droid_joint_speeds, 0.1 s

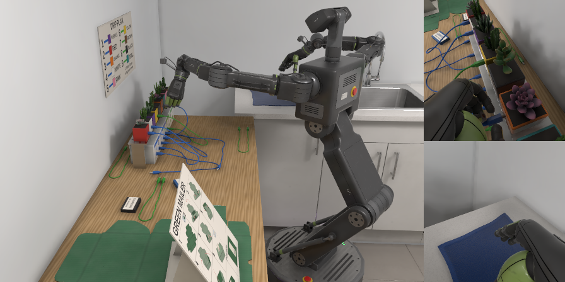R joints -3 99 15 127 -97 55 -111, 430 -299 198, 11 41 -91, 96 -27 0, 96, tips 15 -12 123, 21 106 124, 4 106 125, -13 107 122, -28 104 102. L joints 99 38 -102 57 68 -101 157, 614 433 138, 43 12 -89, 63 -75 20, 9, tips 18 -30 106, 18 -64 108, 6 -43 74, -10 -40 66, -22 -40 59. Torso joints 434. Base. Camera -769 1580 764, 63 -66 -41, -73 -69 -1

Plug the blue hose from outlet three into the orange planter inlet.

[-0.02, 0.02, 0.01, -0.01, 0.01, -0.02, 0.00, 0.00, 0.000, 0.000, 0.000, 0.000, 0.000, 0.000, 0.000, 0.000, 0.000, 0.000, 0.000, 0.000, 0.000, 0.000, 0.000, 0.02, -0.01, -0.04, -0.02, 0.03, 0.02, 0.00, 0.90, 0.000, 0.000, 0.000, 0.000, 0.000, 0.000, 0.000, 0.000, 0.000, 0.000, 0.000, 0.000, 0.000, 0.000, 0.000, -0.001, 0.000, 0.000, 0.00]
